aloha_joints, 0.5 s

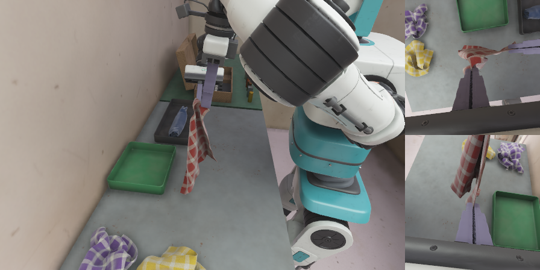R joints 102 29 -104 96 129 -50 -48, 440 50 228, -11 64 -76, 98 18 0, 2. L joints 130 43 -99 112 -63 95 77, 389 172 352, 11 1 -99, 16 -99 0, 2. Torso joints 389. Base. Camera 260 681 624, 21 -78 -58, -96 -28 4
[2.265, 0.751, -1.730, 1.952, -1.091, 1.657, 1.345, 0.02, 1.787, 0.511, -1.818, 1.679, 2.257, -0.870, -0.842, 0.02, 0.389, 0.000, 0.000, 0.000]

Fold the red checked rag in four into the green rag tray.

[2.228, 0.777, -1.710, 1.939, -1.113, 1.685, 0.973, 0.00, 1.922, 0.446, -1.849, 1.637, 2.231, -1.028, -0.739, 0.00, 0.388, 0.000, 0.000, -0.001]
